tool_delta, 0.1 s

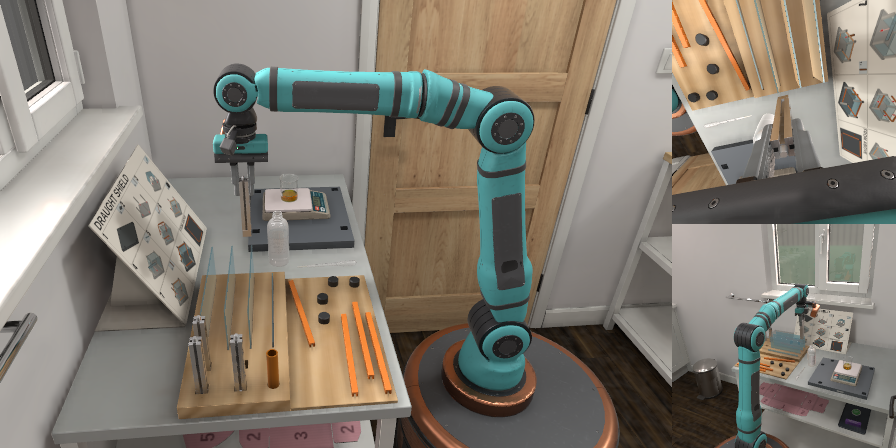R -191 509 1025, 0 100 0, -99 0 -11, 20. Base. Camera 1572, 1 50 87, 100 -2 0

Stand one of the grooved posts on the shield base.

R438499505500499500480 B500500500
